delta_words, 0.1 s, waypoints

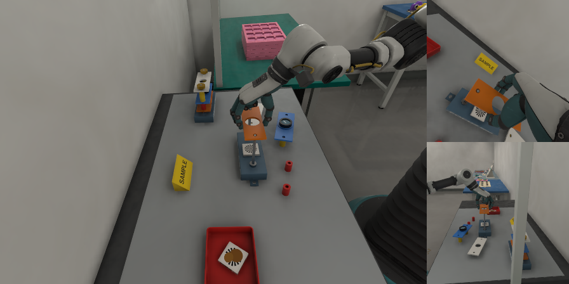R 82 387 497, 0 100 0, -100 0 2, 51, tips 15 14 124, 24 80 125, 7 80 125, -10 42 56, -22 42 51. Base. Camera 538, -5 67 74, 100 7 0

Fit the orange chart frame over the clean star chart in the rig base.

R right 1 down 35 away 1 tipaway 0 close 14t502515498i499493499m500491498r500499501l500500500 B500500500
